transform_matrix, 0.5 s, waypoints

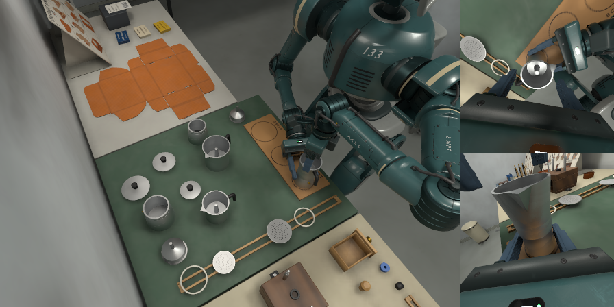R 283 117 820, 36 90 -26, 93 -37 0, 60. L 283 121 927, 0 -1 -100, -88 -48 1, 82. Base. Camera 750 447 1674, -28 -50 -82, -87 49 0
right matrix: 0.095 0.929 0.358 0.283 0.242 -0.371 0.897 0.117 0.965 0.001 -0.260 0.820; gripper: 0.060
left matrix: 0.477 -0.879 -0.004 0.283 -0.879 -0.476 -0.006 0.121 0.003 0.006 -1.000 0.927; gripper: 0.082
base: 0.000 0.000 0.000

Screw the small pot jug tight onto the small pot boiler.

right matrix: 0.093 0.929 0.359 0.283 0.245 -0.371 0.896 0.117 0.965 0.005 -0.262 0.820; gripper: 0.050
left matrix: 0.978 -0.208 0.002 0.283 -0.208 -0.978 -0.005 0.121 0.003 0.005 -1.000 0.928
